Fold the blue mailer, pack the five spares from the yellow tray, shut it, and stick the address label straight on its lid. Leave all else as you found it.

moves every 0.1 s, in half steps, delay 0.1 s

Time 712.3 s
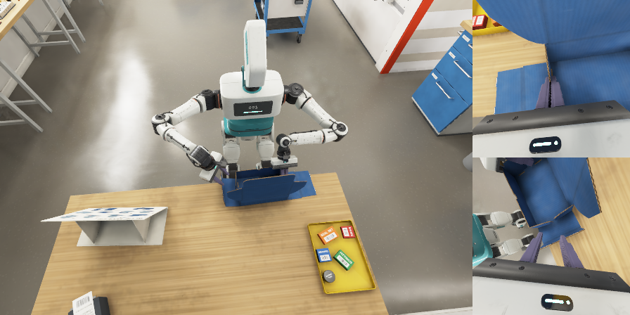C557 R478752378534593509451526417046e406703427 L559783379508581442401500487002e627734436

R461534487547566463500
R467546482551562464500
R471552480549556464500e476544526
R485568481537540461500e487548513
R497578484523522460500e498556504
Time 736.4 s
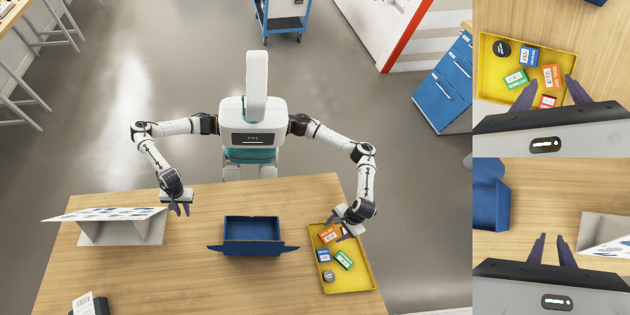C557 R435750333500599483400500503030e391691405 L604771316487599494456500590072e638717390

L500550502
L500546502
L500540500
L498524498
L500508500
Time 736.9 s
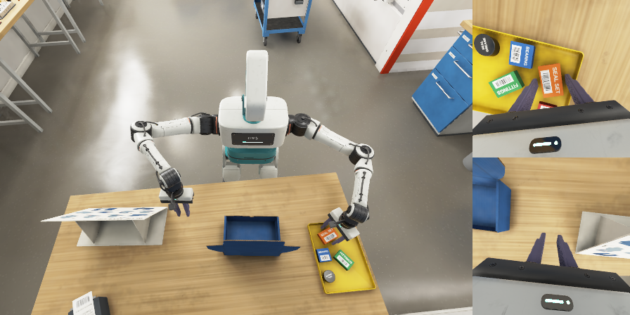C557 R435750333500599483400500503030e391691405 L604784316487599494456500590072e639722391

L500500500
hold
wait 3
L500500502
hold
hold
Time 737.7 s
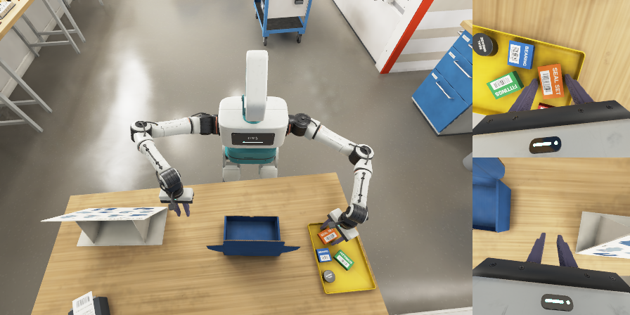C557 R435750333500599483400500503030e391691405 L604785316487599494456500590072e639722391

hold
L500500500500500500460
L500500500500500500460
L500500500500500500460
hold
L500500500500500500460
L500500500500500500490
L500500500500500500490
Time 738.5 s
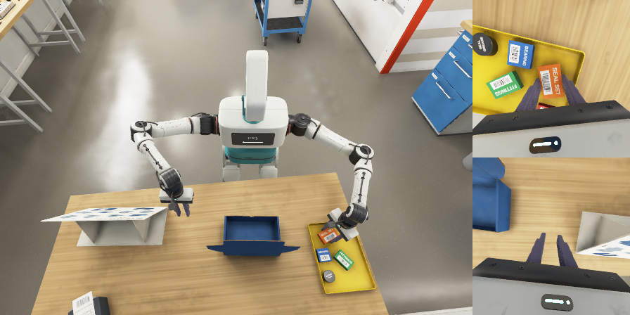C557 R435750333500599483400500503030e391691405 L604785317487599494456500590053e639722391

L500500500500500500490
L500474500500500500490e500486498
L500430500e498472494
L496400500500498500500e494466492
L490398500e490464488
L466420495502488498500
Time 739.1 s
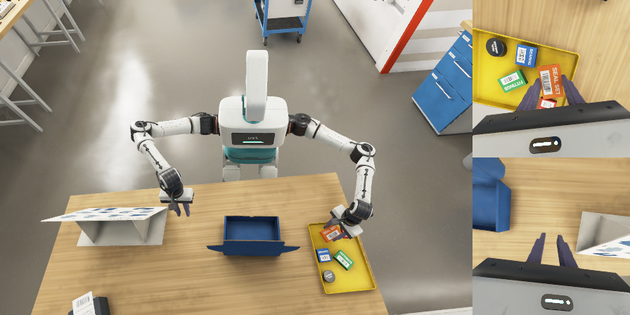C557 R435750333500599483400500503030e391691405 L604772317487599493455500590053e639717390

L424450492502474500500
L388478489500462500500
L370494485500456500500
L364500484500454500500e436486442
L362502486500454500500e426482442
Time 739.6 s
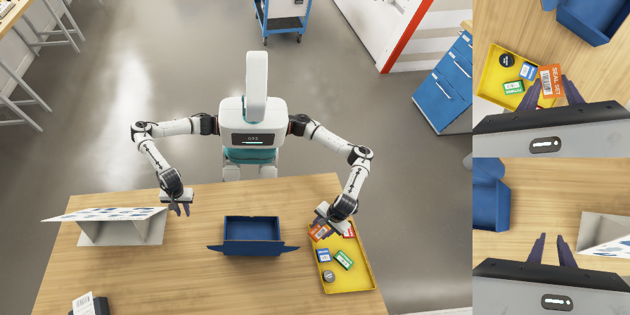C557 R435750333500599483400500503030e392692405 L582760314490599491434500575053e629712380

L362500486498454502500e418484444
L362502486498452502500e404488445
L364500486500452502500e397490451
L362500486500452500500e383490457
L364502486498454500500e375486467
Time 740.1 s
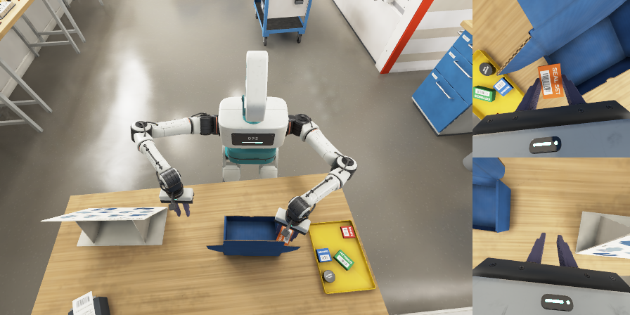C557 R435750333500599483400500503030e392691405 L544760310495599488408500539053e605708365

L366504486498454500500e369490479
L390522489498462502500e392504489
L430554494498476502500
L468578495498488502500
L492586496
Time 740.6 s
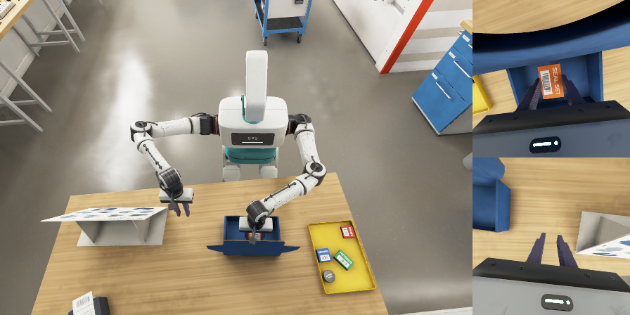C557 R434750333500599483400500503030e391691405 L513766308500599487400501504053e574708359

L500578500
L502562500
L500538500
L500516500
hold
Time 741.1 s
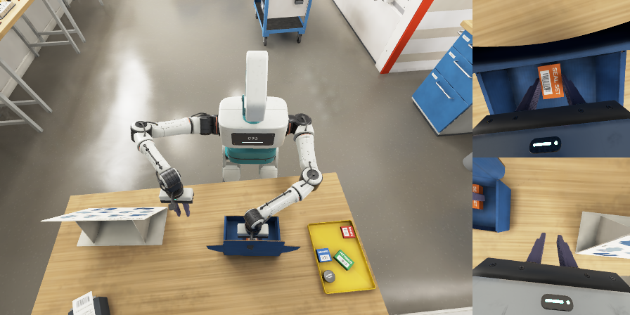C557 R435750333500599483400500503030e391691405 L512784307500599486400500502053e574718359

L502500500
hold
L500500500500500500511
hold
hold
hold
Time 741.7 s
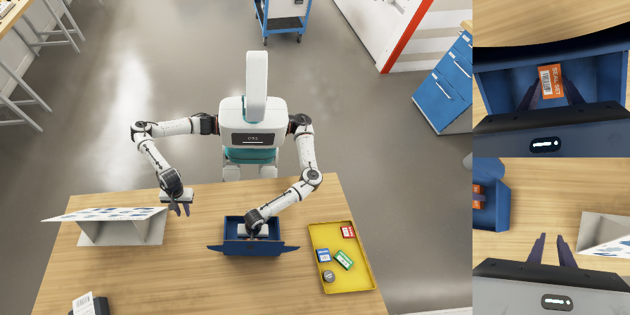C557 R435750333500599483400500503030e391691405 L512785307500599486400500502053e574718359

hold
hold
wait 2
L500468500e498480500
L500414500e496452502
L512384502500498500500e506438506
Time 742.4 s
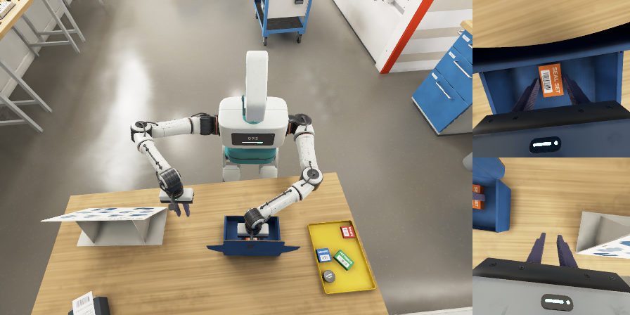C557 R435750333500599483400500503030e391691405 L512776307500599486400500502064e574713359

L536396507500492500500e526448505
L572432510498486500500e564466506
L608468517498478498500e602482513
L633492520498474498500e619496521
L639498518498474498500e619502531
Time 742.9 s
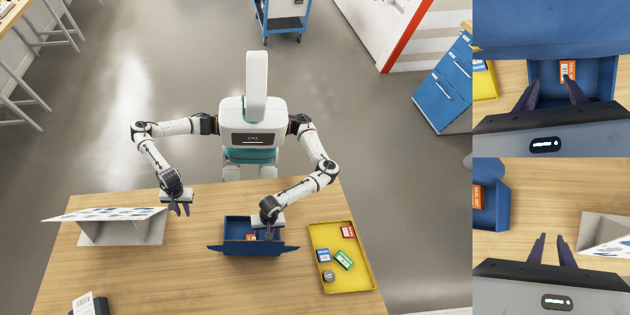C557 R435750333500599483400500503030e391691405 L530760310502599484401500489064e588705361

L636500502498472498500e599502533
L633498478498472498500
L633498460498472498500
L633500452498472498500
L631498451498474496500
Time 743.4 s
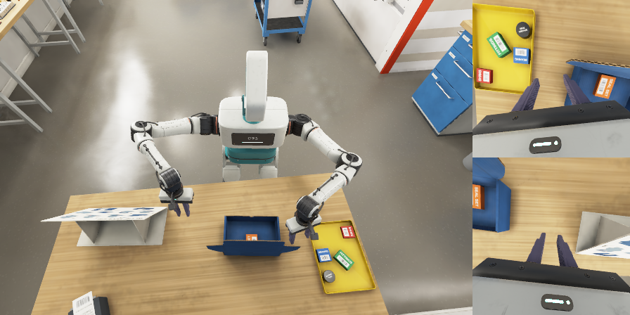C557 R435750333500599483400500503030e391691406 L567759306507598482407500464064e613706369

L631498449496474496500e526498517
L631498449496472498500e520494515
L629496449496472498500
L623504455496474496500
L613520465496478496500
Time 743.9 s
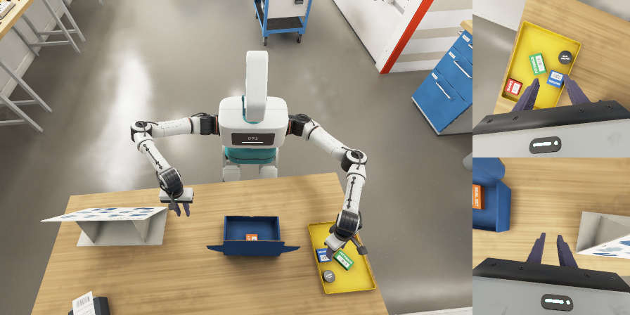C557 R435750333500599483400500503030e391691406 L602759292513598483419500442064e620707373

L583522478496484498500
L540512489496492498500
hold
hold
hold
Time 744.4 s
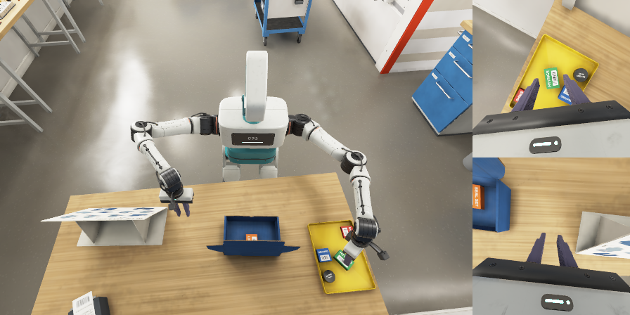C557 R435750333500599483400500503030e391691405 L616762288516597482425500434064e620709373

L500524500500500500503
L502548498
L504560498
L502556498
L502552500500498500500e504518502
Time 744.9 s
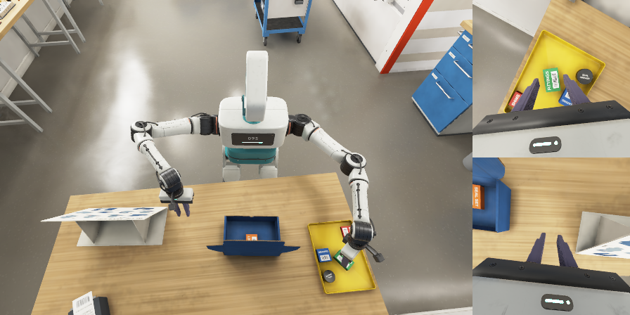C557 R435750333500599483400500503030e391691405 L617772288516597482425500434066e621713373

L502550500e502516500
L500548500e502516502
L500540498
L500524500
hold
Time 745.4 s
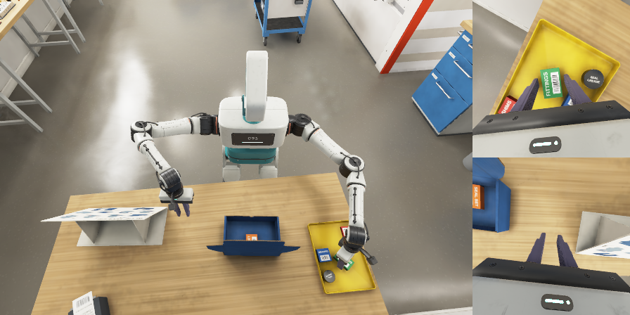C557 R435751333500599483400500503030e391691405 L617784288516597482425500433067e622718373

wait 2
L500500500500500500460
L500500500500500500460
L500500500500500500460
hold
L500500500500500500460
L500500500500500500490
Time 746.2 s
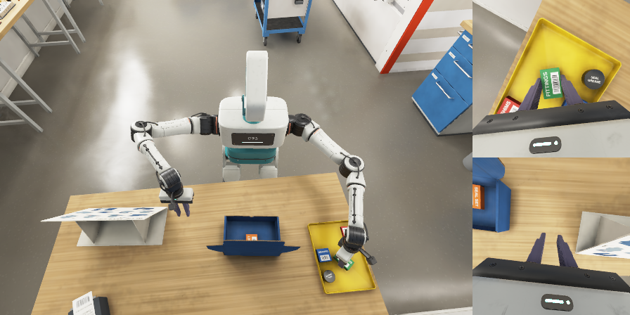C557 R435750333500599483400500503030e391691405 L617785288516597482425500434047e622718373

L500500500500500500490
L500500500500500500490
L500492500
L500456500
L498414498
L496396500
L488404502500502500500
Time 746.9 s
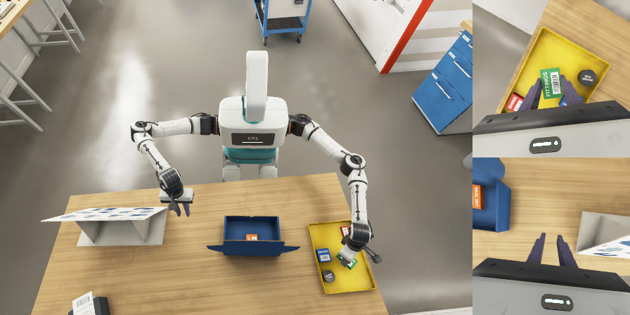C557 R435750333500599483400500503030e391691405 L616770288516597482425500434047e621712373

L452434513500510500500e496464502
L411462524500518500500
L387484537500524498500
L377496543502526500500
L373504549502526502500
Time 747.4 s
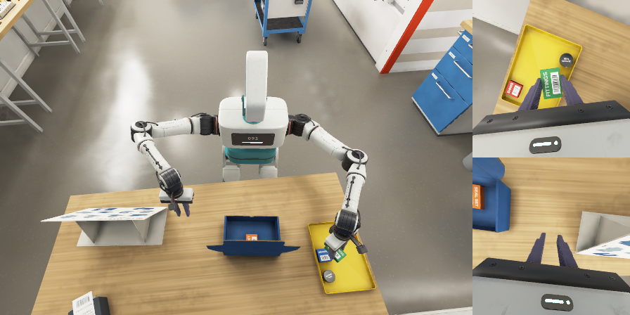C557 R435750333500599483400500503030e391691405 L597759294514597479416500445047e621707374

L371504551502526502500e484498488
L371502551502528502500e476492485
L371500549502528502500e463490479
L371502547500526502500e455494475
L369502541500526500500e441496470
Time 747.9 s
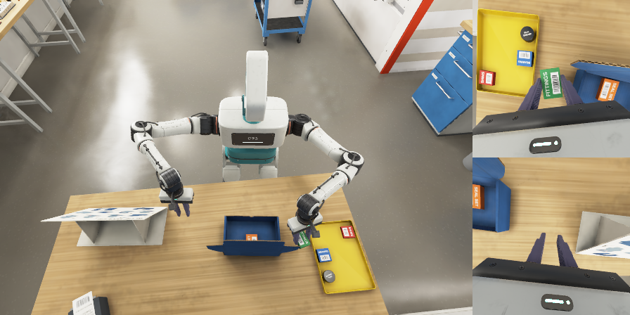C557 R435751333500599483400500503030e391691405 L562760307508597477405500468047e615706370

L366502520500528500500e421496464
L366502498502528502500e405494465
L366502484500526502500
L369504479498526502500
L392522483498522502500
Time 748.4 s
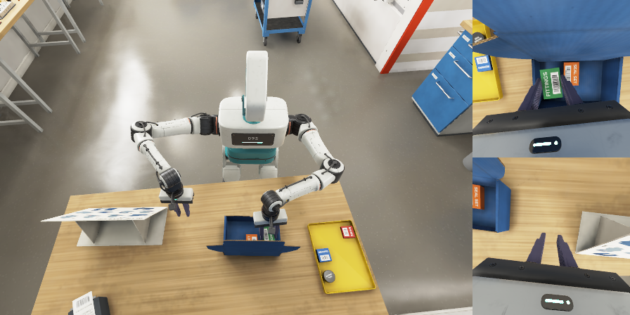C557 R435750333500599483400500503030e391691405 L526761309502597477400501492047e593705362

L422542486498516502500
L460564491
L488572496e498534496
L502566498e508526498
L502548498500500500500
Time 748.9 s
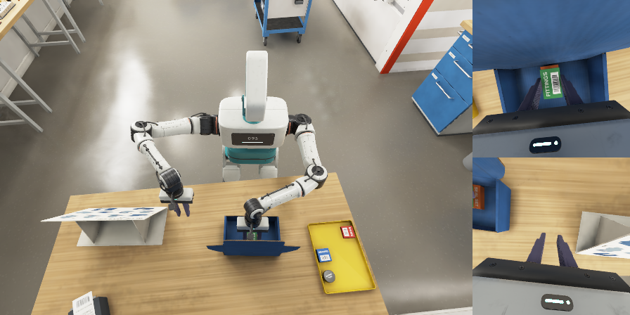C557 R435750333500599483400500503030e391691405 L511775307499597476400500502047e578712359

L502526500
hold
hold
L500500500
L500500500500500500511
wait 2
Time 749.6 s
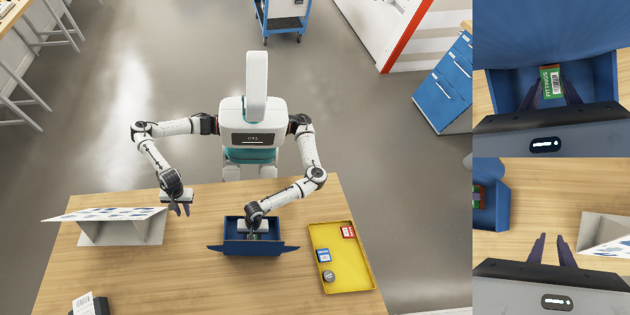C557 R435750333500599483400500503030e391691405 L512780307500597476400500502047e578715359

hold
hold
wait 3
L500490500
L502440500
L512392502500494500500
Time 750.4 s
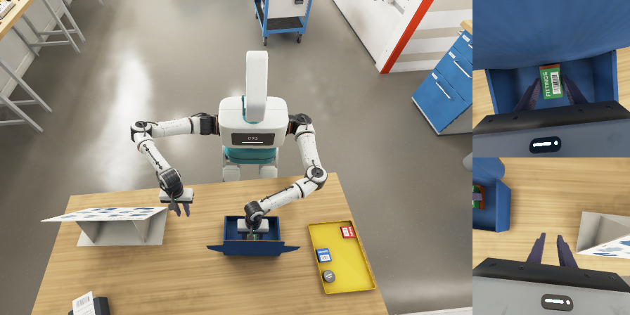C557 R435750333500599483400500503030e391691405 L512778307500597476400500502058e578712359

L550402513502472502500
L593444524502448502500e568466512
L627478527504432502500e592480518
L643492528506422504500e601494523
L648498514506418504500e595502528
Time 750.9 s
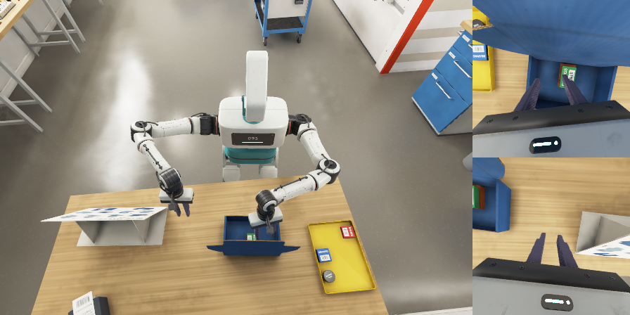C557 R435750333500599483400500503030e391691405 L529760311505597478405498469058e591704361

L650500496506418504500e579502528
L648500480506418504500
L645500468504418502500
L635500450504418502500
L622500435504420502500
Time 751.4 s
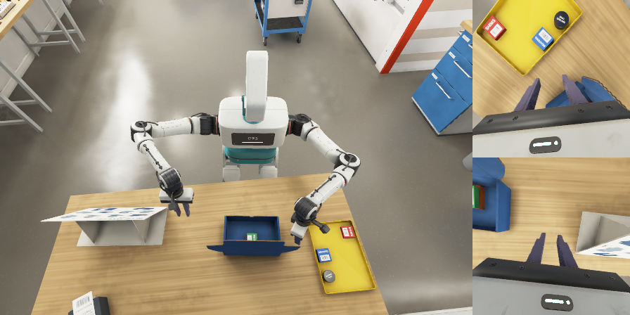C557 R435750333500599483400500503030e391691406 L569759309514599490453497412058e612705368

L604510435504432502500
L586522442502444502500
L557520460500462500500
L524510481498484498500
hold
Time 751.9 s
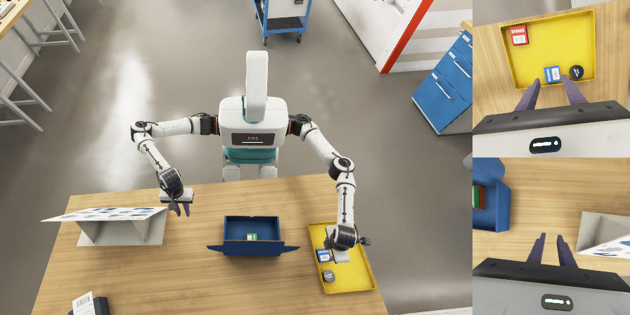C557 R435750333500599483400500503030e391691405 L595762294513599503512501401058e603708364

hold
L500504498500500498517
L498524500
L498546500500502500500e512518504
L500556500e514520504
